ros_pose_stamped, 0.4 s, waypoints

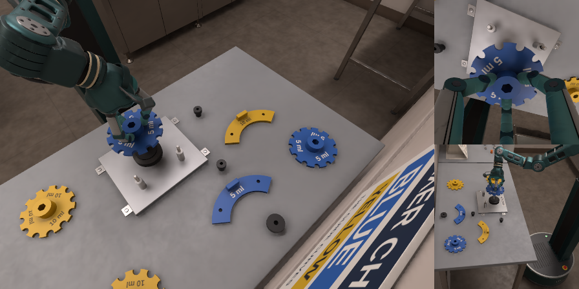R 545 -189 149, 1 0 -100, -36 -93 0, 37, tips 0 -27 151, 24 14 152, -22 13 151. Base. Camera 910 -304 575, -35 39 -85, 78 63 -3
pose: {position: {x: 0.5454, y: -0.1894, z: 0.1492}, orientation: {x: -0.983, y: 0.181, z: -0.004, w: 0.001}}
gripper: {position: 0.0368}
thumb: {thumb_x: 0.0000, thumb_y: -0.0267, thumb_z: 0.1510}
index: {index_x: 0.0239, index_y: 0.0138, index_z: 0.1519}
middle: {middle_x: -0.0224, middle_y: 0.0129, middle_z: 0.1509}
base: {forward: 0.0000, left: 0.0000, turn_left: 0.000}

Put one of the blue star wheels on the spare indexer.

pose: {position: {x: 0.5450, y: -0.1885, z: 0.1183}, orientation: {x: -0.983, y: 0.182, z: -0.006, w: 0.000}}
gripper: {position: 0.0227}
thumb: {thumb_x: 0.0000, thumb_y: 0.0018, thumb_z: 0.1354}
index: {index_x: -0.0131, index_y: -0.0102, index_z: 0.1239}
middle: {middle_x: 0.0116, middle_y: -0.0061, middle_z: 0.1289}
